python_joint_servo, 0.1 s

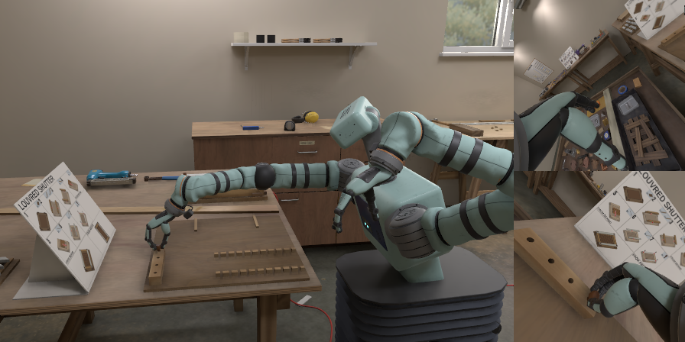R joints 107 32 -69 46 85 -76 63, 784 -94 853, 0 -1 -100, 100 0 0, 8, tips 13 30 104, 20 51 105, 6 50 105. L joints 86 147 -26 125 153 -98 73, 342 374 1102, 0 -1 -100, -94 -34 0, 81, tips 13 10 103, 18 -89 104, 3 -90 105. Torso joints 100. Base. Camera 649 1152 1441, -13 -95 -28, -99 14 0
right.servo_j([1.866, 0.558, -1.209, 0.800, 1.488, -1.326, 1.092])
right.gripper.move(0.008)
right.move_thumb(0.013, 0.030, 0.104)
right.move_index(0.020, 0.051, 0.105)
right.move_middle(0.006, 0.050, 0.105)
left.servo_j([1.493, 2.566, -0.453, 2.183, 2.667, -1.711, 1.268])
left.gripper.move(0.081)
left.move_thumb(0.013, 0.010, 0.103)
left.move_index(0.018, -0.089, 0.104)
left.move_middle(0.003, -0.090, 0.105)
torso.move(0.100)
base.move(0.000, 0.000, 0.000)

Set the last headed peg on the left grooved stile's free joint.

right.servo_j([1.888, 0.564, -1.195, 0.799, 1.507, -1.358, 1.091])
right.gripper.move(0.000)
right.move_thumb(0.015, 0.047, 0.097)
right.move_index(0.019, 0.041, 0.102)
right.move_middle(0.005, 0.042, 0.101)
left.servo_j([1.494, 2.567, -0.454, 2.183, 2.667, -1.711, 1.268])
